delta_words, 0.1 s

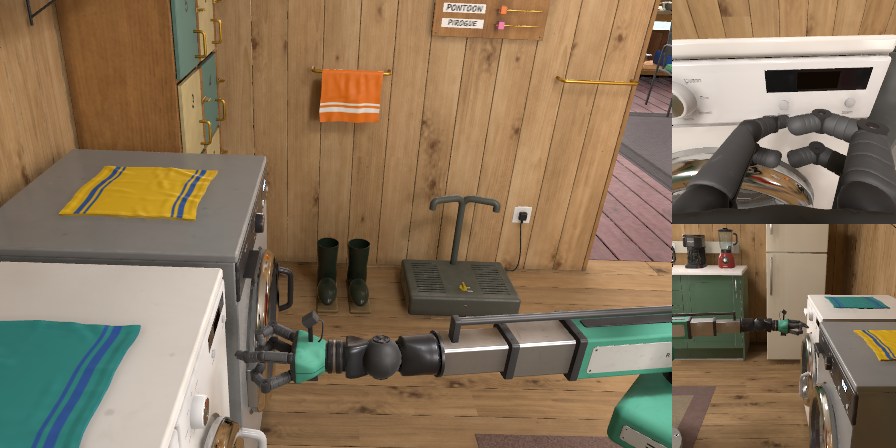R -138 666 803, -100 4 3, 3 0 100, 0, tips 0 0 147, 18 11 109, -18 11 108, -18 -11 108. Camera 1427, 2 44 90, 100 -4 0

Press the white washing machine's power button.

R right 0 tipaway 0t500500500i500500500m500500500r500500500
